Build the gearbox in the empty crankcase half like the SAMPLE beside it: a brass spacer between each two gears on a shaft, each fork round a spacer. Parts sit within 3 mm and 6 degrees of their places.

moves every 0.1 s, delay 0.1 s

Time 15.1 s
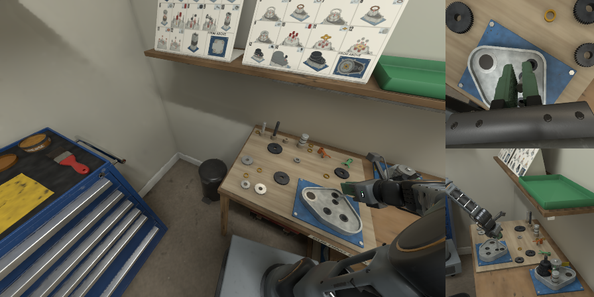C546 R607621313487582556598500521011e550537248

R499505498
R499505499
R500505500
R500506500
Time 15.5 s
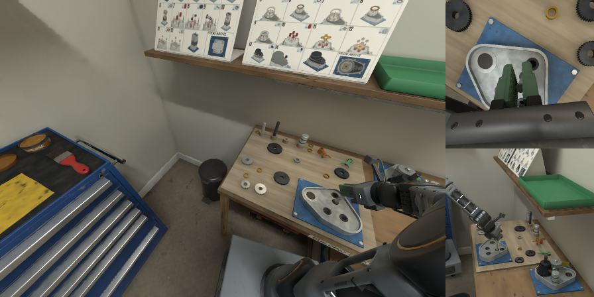C546 R606623313487582556598500521011e550537248

R500506500
R500505500
R500505500
R500505499
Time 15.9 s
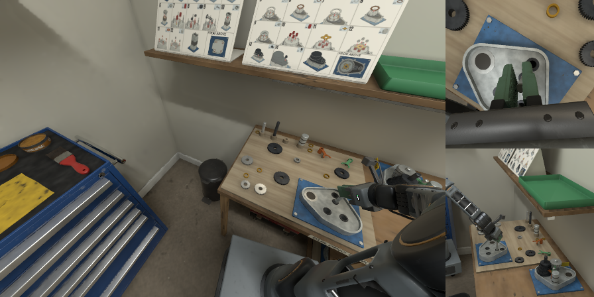C546 R606626313487582556598500521011e552537249

R500506500
R500506500
R500505500
R500503500
